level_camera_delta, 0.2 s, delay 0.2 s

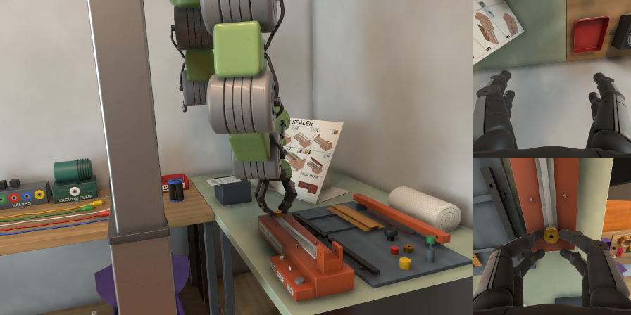R 89 399 1085, 0 100 0, -98 0 -19, 24, tips 19 -22 146, 18 18 145, -18 21 146, -18 -21 146. L -147 143 1643, -2 97 26, -99 2 -15, 126, tips 18 74 147, 18 -74 147, -18 -74 147, -18 74 147. Base. Camera 472, -1 22 98, 100 6 0

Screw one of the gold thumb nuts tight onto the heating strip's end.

R502500501500513500501t500500501i500501500m500500500r500500500 L500500500 B500500500
